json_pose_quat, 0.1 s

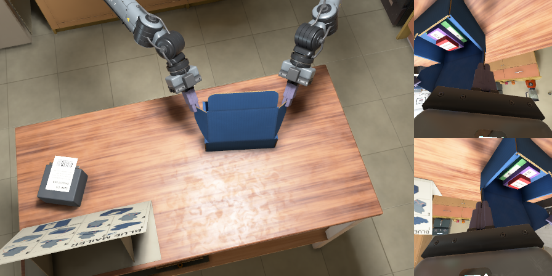R 468 -147 173, 64 28 -72, -55 82 -17, 2. L 467 145 172, 64 -28 -72, 55 82 16, 2. Base. Camera 1067 -110 1343, -39 0 -92, 5 100 -2
{"right": {"position": [0.468, -0.147, 0.173], "rotation": [0.374, -0.302, 0.876, 0.033], "gripper": 0.002}, "left": {"position": [0.467, 0.145, 0.172], "rotation": [0.376, 0.298, 0.877, -0.035], "gripper": 0.002}, "base": [0.000, 0.000, 0.000]}

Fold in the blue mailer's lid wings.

{"right": {"position": [0.461, -0.131, 0.170], "rotation": [0.390, -0.179, 0.903, 0.018], "gripper": 0.000}, "left": {"position": [0.459, 0.129, 0.170], "rotation": [0.389, 0.177, 0.904, -0.022], "gripper": 0.000}}
